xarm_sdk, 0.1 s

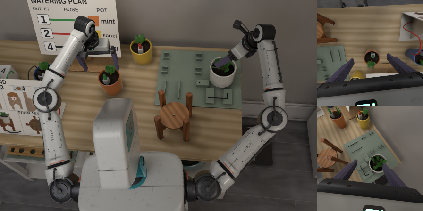R 599 -361 264, 29 38 -88, 71 -70 -7, 98. L 583 176 252, 0 0 -100, 0 100 0, 128. Base. Camera -232 -167 1354, 49 7 -87, 1 -100 -8
right.set_servo_cartesian([599.5, -361.1, 264.3, -175.6, -28.4, 43.4])
right.set_gripper_position(652)
left.set_servo_cartesian([583.0, 176.1, 252.4, 180.0, 0.1, -179.9])
left.set_gripper_position(850)
base.move(0.0, 0.0, 0.0)

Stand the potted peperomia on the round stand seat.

right.set_servo_cartesian([643.8, -363.9, 248.2, -177.2, -27.0, 36.1])
right.set_gripper_position(850)
left.set_servo_cartesian([583.0, 176.1, 252.3, 180.0, 0.0, -179.9])
